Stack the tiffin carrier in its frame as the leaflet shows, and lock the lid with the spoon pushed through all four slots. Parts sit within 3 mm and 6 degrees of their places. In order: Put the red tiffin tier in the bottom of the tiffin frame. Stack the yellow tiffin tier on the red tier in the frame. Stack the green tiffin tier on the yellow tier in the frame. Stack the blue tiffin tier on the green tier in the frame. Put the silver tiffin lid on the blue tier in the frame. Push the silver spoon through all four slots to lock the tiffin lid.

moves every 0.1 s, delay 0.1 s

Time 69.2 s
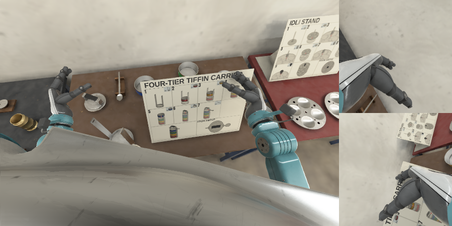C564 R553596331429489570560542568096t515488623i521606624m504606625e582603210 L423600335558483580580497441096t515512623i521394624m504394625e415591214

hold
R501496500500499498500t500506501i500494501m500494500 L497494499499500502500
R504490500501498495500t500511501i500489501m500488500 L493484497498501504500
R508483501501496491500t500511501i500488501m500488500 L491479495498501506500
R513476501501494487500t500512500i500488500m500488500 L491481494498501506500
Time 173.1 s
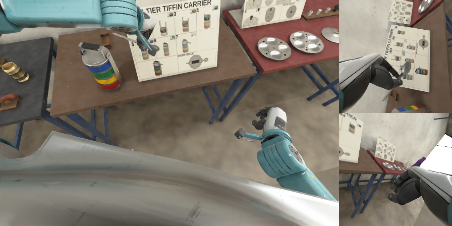C564 R580620307506591541563465569013t515533624i521561625m505560625e603593210 L479586361473594522455507411000t515463625i516444626m506456570e408537319

L501508499500496500500
L503517497500492500500
L505524496500489500500
L505526496501488500500
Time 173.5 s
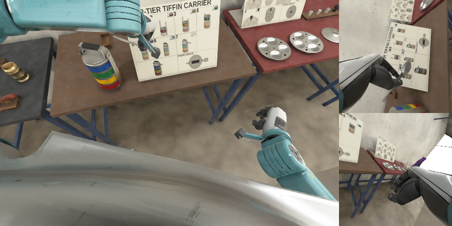C564 R580620307506591541563465569013t515533624i521561625m505560625e603593210 L480591360471594519462507408000t515463625i516444626m506456570e412541320

L502526496500489500500
L499523497500491500500
L496518499500494500500
L496513501500496500500
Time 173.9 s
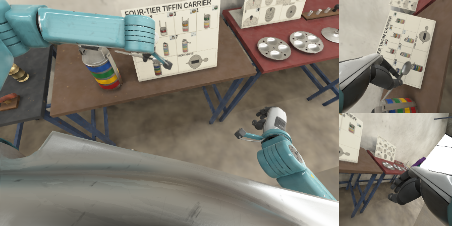C564 R580620307506591541563465569013t515533624i521561625m505560625e603593210 L480600359469594515476508403000t515463625i516444626m506456570e416546321

L496508501
hold
L499501500
hold
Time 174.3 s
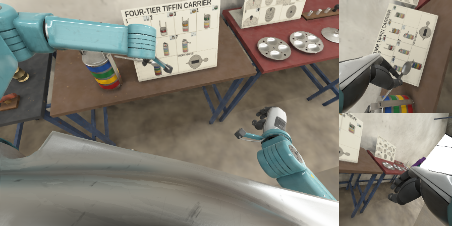C564 R580620307506591541563465569013t515533624i521561625m505560625e603593210 L479604359468594514479508403000t515463625i516444626m506456570e417548321

hold
L500500500500499500500
hold
hold
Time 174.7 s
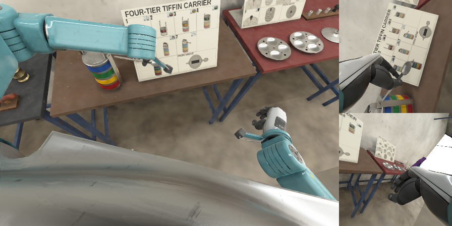C564 R580620307506591541563465569013t515533624i521561625m505560625e603593209 L479604359468594514480508402000t515463625i516444626m506456570e417548321

L497500502501500501500e500496501
L494500503501499502500
L494499502
L495500501
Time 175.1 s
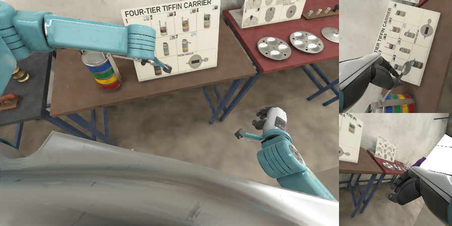C564 R580620307506591541563465569013t515533624i521561625m505560625e603593209 L477604360466593514481508402000t515463625i516444626m506456570e416547321

L497500501
hold
hold
L500500500
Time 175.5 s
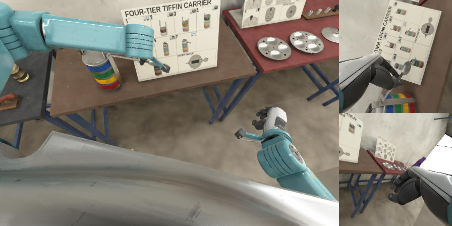C564 R580620307506591541563465569013t515533624i521561625m505560625e603593209 L476604360466593514481508402000t515463625i516444626m506456570e416547320

hold
hold
L497500500
L495501501
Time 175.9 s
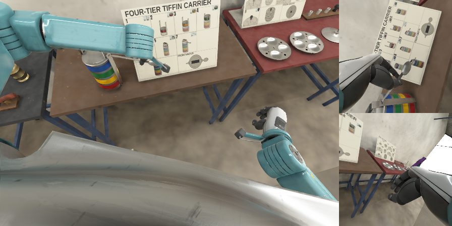C564 R580620307506591541563465569013t515533624i521561625m505560625e603593209 L476604360466593514481508402000t515463625i516444626m506456570e415547320

L495501502
L495501502
L495500501
L495500501
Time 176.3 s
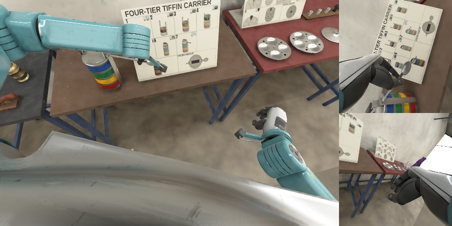C564 R580620307506591541563465569013t515533624i521561625m505560625e603593209 L474604361466593514481508402000t515463625i516444626m506456570e414547320

hold
hold
hold
L499500500
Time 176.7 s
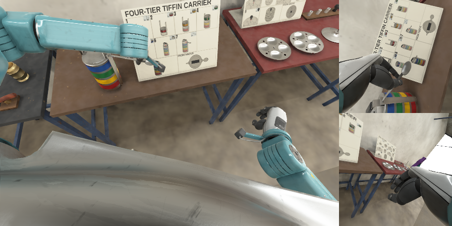C564 R580620307506591541563465569013t515533624i521561625m505560625e603593209 L473604361466593514481508402000t515463625i516444626m506456570e413547319

hold
hold
hold
L498500500
L495500500
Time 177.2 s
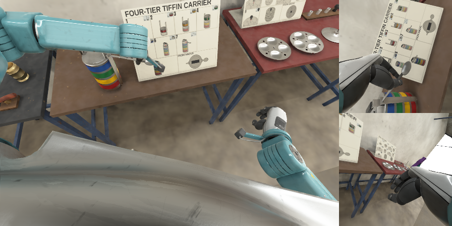C564 R580620307506591541563465569013t515533624i521561625m505560625e603593209 L473604361466593514481508402000t515463625i516444626m506456570e412547319

L492500501
L491500502
L490500502
L489500502
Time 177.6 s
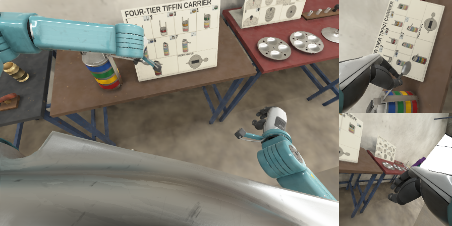C564 R580620307506591541563465569013t515533624i521561625m505560625e603593209 L469604361467593514481508402000t515463625i516444626m506456570e409546317

L485499503
L481499505
L480500505
L480500505
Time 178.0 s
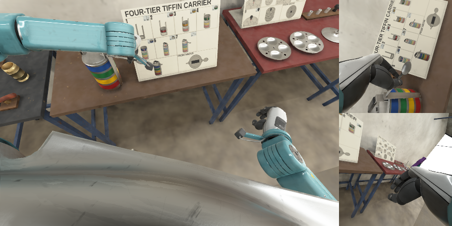C564 R580620307506591541563465569013t515533624i521561625m505560625e603593209 L463604363466593514481508402000t515463625i516444626m506456570e403545314

L480500505e485493491
L480500504
L482500504
L486500503
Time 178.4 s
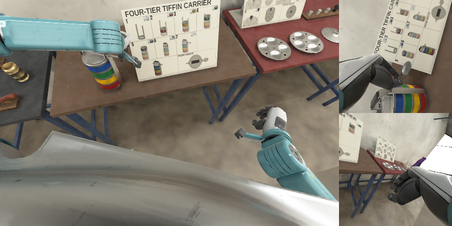C564 R580620307506591541563465569013t515533624i521561625m505560625e603593210 L455604365467593514481508402000t515463625i516444626m506456570e398544311

L492500502
L496500501
hold
hold
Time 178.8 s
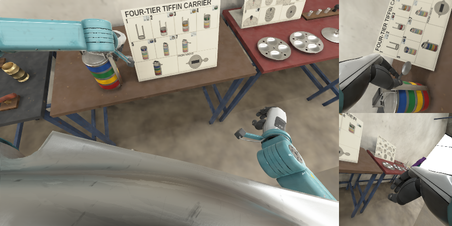C564 R580620307506591541563465569013t515533624i521561625m505560625e603593209 L451604366466593514481508402000t515463625i516444626m506456570e395543309

L500500500
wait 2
L498500500
L496500501
L495500501
L494500501
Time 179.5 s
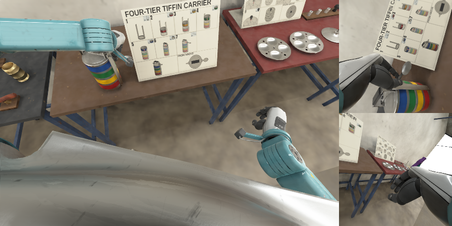C564 R580620307506591541563465569013t515533624i521561625m505560625e603593209 L450604366466593514481508402000t515463625i516444626m506456570e395543308

L494500501
L494500502
L494500502
L494500501
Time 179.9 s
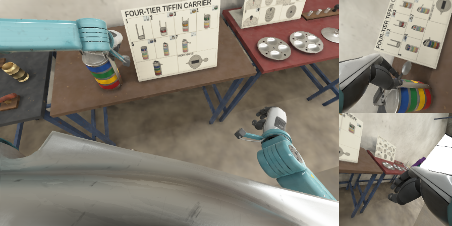C564 R580620307506591541563465569013t515533624i521561625m505560625e603593210 L447604366466593514481508402000t515463625i516444626m506456570e393543307

L494500501
L495499501
L497499501
L499500501
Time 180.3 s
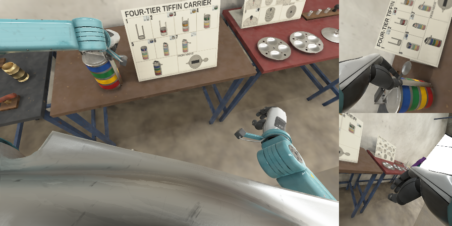C564 R580620307506591541563465569013t515533624i521561625m505560625e603593210 L445604367466593514481508402000t515463625i516444626m506456570e392542306

hold
hold
hold
Lt500497499i500502499
Lt500499500i500501500
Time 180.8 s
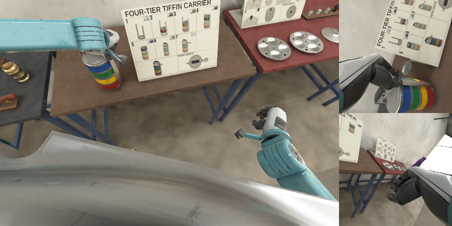C564 R580620307506591541563465569013t515533624i521561625m505560625e603593210 L445604367466593514481508402000t515463625i516444626m506456570e392542306

L500501500t500501500i500499500
Lt500502500i500498500
Lt500503500i500498500
Lt500503500i500497500
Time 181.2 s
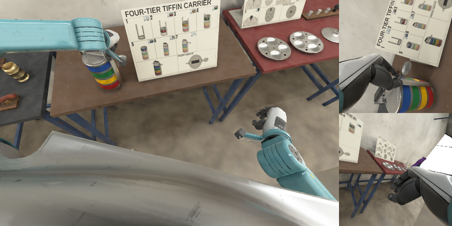C564 R580620307506591541563465569013t515533624i521561625m505560625e603593209 L445605367466593514481508402001t515465625i516442626m506456570e392543306

Lt500504500i499495500m500500502
hold
Lm500500502
Lm500500502
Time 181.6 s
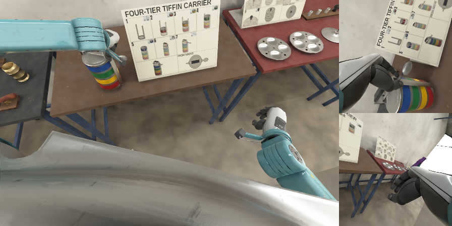C564 R580620307506591541563465569013t515533624i521561625m505560625e603593209 L445605367466593514481508402007t515469625i515437626m506456572e392543306

Lm500500502
Lm500500502
hold
L500499500
hold
L500498500
L502495499
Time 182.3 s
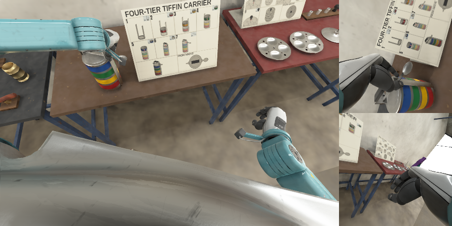C564 R580620307506591541563465569013t515533624i521561625m505560625e603593209 L445604367466593514481508402007t515469625i515437626m506456574e392542306

L505490499
L513489499
L524493499
L533497499e523501519
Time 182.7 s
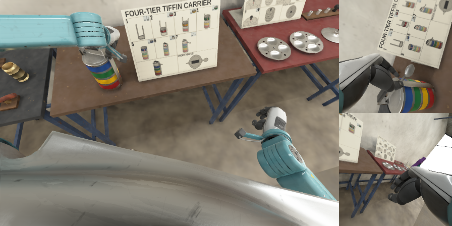C564 R580620307506591541563465569013t515533624i521561625m505560625e603593210 L449601367467593514481508402007t515469625i515437626m506456574e395542309

L537499499e528501521
L534501499
L525505499
L514509500
